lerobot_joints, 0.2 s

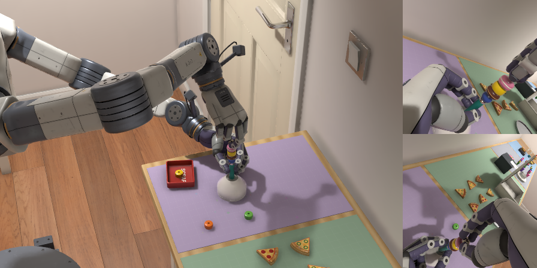R joints -61 147 59 92 82 -96 123, 599 -266 970, 1 0 -100, 32 -95 0, 5, tips 15 35 124, 24 53 125, 6 56 125, -10 43 56, -22 42 51. L joints 51 -2 -62 64 80 -17 45, 603 -263 876, -20 -96 -21, -98 20 -1, 6, tips 15 -35 125, 24 -55 126, 6 -57 125, -10 -43 56, -22 -42 51. Torso joints 601. Camera 179 -1392 1973, 23 74 -63, 95 -30 -1
{"right_j1.pos": -61.2, "right_j2.pos": 146.5, "right_j3.pos": 59.0, "right_j4.pos": 92.3, "right_j5.pos": 82.3, "right_j6.pos": -95.8, "right_j7.pos": 122.9, "right_grip.pos": 5, "right_thumb_x.pos": 15.0, "right_thumb_y.pos": 35.2, "right_thumb_z.pos": 124.1, "right_index_x.pos": 24.3, "right_index_y.pos": 53.3, "right_index_z.pos": 125.1, "right_middle_x.pos": 6.3, "right_middle_y.pos": 56.3, "right_middle_z.pos": 125.2, "right_ring_x.pos": -10.1, "right_ring_y.pos": 42.7, "right_ring_z.pos": 56.1, "right_little_x.pos": -21.7, "right_little_y.pos": 41.6, "right_little_z.pos": 51.3, "left_j1.pos": 50.8, "left_j2.pos": -1.6, "left_j3.pos": -61.9, "left_j4.pos": 64.3, "left_j5.pos": 79.5, "left_j6.pos": -16.7, "left_j7.pos": 45.1, "left_grip.pos": 7, "left_thumb_x.pos": 15.1, "left_thumb_y.pos": -34.7, "left_thumb_z.pos": 124.7, "left_index_x.pos": 23.8, "left_index_y.pos": -55.3, "left_index_z.pos": 125.9, "left_middle_x.pos": 6.0, "left_middle_y.pos": -56.7, "left_middle_z.pos": 125.2, "left_ring_x.pos": -10.4, "left_ring_y.pos": -43.1, "left_ring_z.pos": 55.7, "left_little_x.pos": -21.9, "left_little_y.pos": -41.6, "left_little_z.pos": 50.9, "t1.pos": 600.8}

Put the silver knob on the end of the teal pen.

{"right_j1.pos": -64.2, "right_j2.pos": 146.9, "right_j3.pos": 62.8, "right_j4.pos": 89.8, "right_j5.pos": 82.1, "right_j6.pos": -100.6, "right_j7.pos": 125.5, "right_grip.pos": 0, "right_thumb_x.pos": 15.5, "right_thumb_y.pos": 47.1, "right_thumb_z.pos": 120.1, "right_index_x.pos": 22.4, "right_index_y.pos": 47.9, "right_index_z.pos": 123.2, "right_middle_x.pos": 6.0, "right_middle_y.pos": 50.5, "right_middle_z.pos": 122.6, "right_ring_x.pos": -10.4, "right_ring_y.pos": 42.3, "right_ring_z.pos": 56.3, "right_little_x.pos": -21.3, "right_little_y.pos": 41.6, "right_little_z.pos": 51.3, "left_j1.pos": 50.8, "left_j2.pos": -1.4, "left_j3.pos": -61.9, "left_j4.pos": 64.5, "left_j5.pos": 79.5, "left_j6.pos": -16.7, "left_j7.pos": 45.1, "left_grip.pos": 0, "left_thumb_x.pos": 17.8, "left_thumb_y.pos": -52.8, "left_thumb_z.pos": 118.6, "left_index_x.pos": 21.5, "left_index_y.pos": -43.8, "left_index_z.pos": 121.3, "left_middle_x.pos": 5.4, "left_middle_y.pos": -50.8, "left_middle_z.pos": 122.7, "left_ring_x.pos": -10.6, "left_ring_y.pos": -43.4, "left_ring_z.pos": 55.5, "left_little_x.pos": -21.5, "left_little_y.pos": -41.6, "left_little_z.pos": 50.9, "t1.pos": 600.9}
